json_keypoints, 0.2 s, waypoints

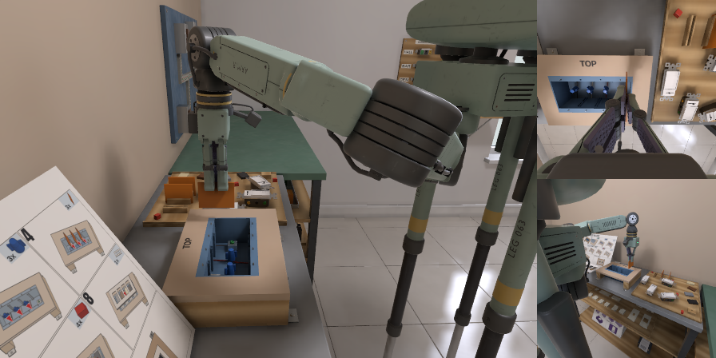R 649 -73 152, 1 0 -100, -18 -98 0, 1. Base. Camera 700 553 405, -23 -90 -37, -97 23 2
{"arm": {"points": [647.6, -72.9, 272.3, 650.6, -62.7, 152.3, 646.8, -83.7, 152.3]}, "base": [0.0, 0.0, 0.000]}

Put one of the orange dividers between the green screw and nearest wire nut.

{"arm": {"points": [629.1, -35.9, 264.9, 630.8, -26.0, 144.9, 627.3, -45.8, 144.9]}, "base": [0.0, 0.1, 0.000]}
